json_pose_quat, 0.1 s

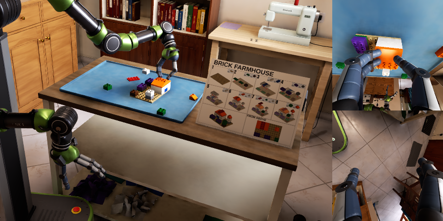R 308 -226 2, 52 -2 -86, 86 -3 52, 126, tips 0 -75 146, 12 74 147, -12 74 147. L 534 536 81, -18 -33 -93, 90 -43 -3, 26, tips 0 22 146, 12 -22 147, -12 -22 148. Base. Camera 586 -1150 817, -2 87 -49, 100 6 7
{"right": {"position": [0.308, -0.226, 0.002], "rotation": [0.194, 0.692, 0.671, 0.185], "gripper": 0.126, "thumb": [0.000, -0.075, 0.146], "index": [0.012, 0.074, 0.147], "middle": [-0.012, 0.074, 0.147]}, "left": {"position": [0.534, 0.536, 0.081], "rotation": [0.092, 0.828, 0.526, -0.169], "gripper": 0.026, "thumb": [0.000, 0.022, 0.146], "index": [0.012, -0.022, 0.147], "middle": [-0.012, -0.022, 0.148]}, "base": [0.000, 0.000, 0.000]}

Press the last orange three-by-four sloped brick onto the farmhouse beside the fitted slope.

{"right": {"position": [0.307, -0.226, 0.002], "rotation": [0.193, 0.692, 0.670, 0.186]}, "left": {"position": [0.532, 0.530, 0.076], "rotation": [0.090, 0.829, 0.524, -0.175], "gripper": 0.037, "thumb": [0.000, 0.032, 0.149], "middle": [-0.012, -0.021, 0.146]}}
